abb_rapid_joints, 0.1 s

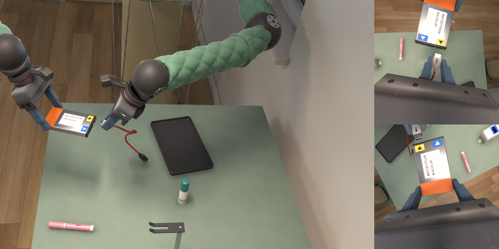R joints 63 66 -64 97 -82 71 -43, 808 -443 1049, 18 44 -88, 92 -38 0, 75. L joints 72 1 -70 65 90 -80 -54, 847 -296 1050, -20 -48 -86, -92 38 0, 21. Torso joints 777. Camera 1765 -380 1909, -70 23 -68, 21 97 12
T_ROB_R: MoveAbsJ [63.0,66.5,-63.8,96.5,-81.8,70.6,-43.1], vmax, fine, tool0;
T_ROB_R: g_MoveTo 74.5;
T_ROB_L: MoveAbsJ [72.2,0.8,-70.0,64.7,90.1,-80.1,-54.1], vmax, fine, tool0;
T_ROB_L: g_MoveTo 20.9;
Set_torso [777.3];

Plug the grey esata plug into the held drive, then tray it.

T_ROB_R: MoveAbsJ [62.9,66.5,-63.7,96.5,-81.6,70.5,-43.2], vmax, fine, tool0;
T_ROB_R: g_MoveTo 64.5;
T_ROB_L: MoveAbsJ [72.2,0.9,-70.1,64.7,90.1,-80.1,-53.9], vmax, fine, tool0;
T_ROB_L: g_MoveTo 0.1;
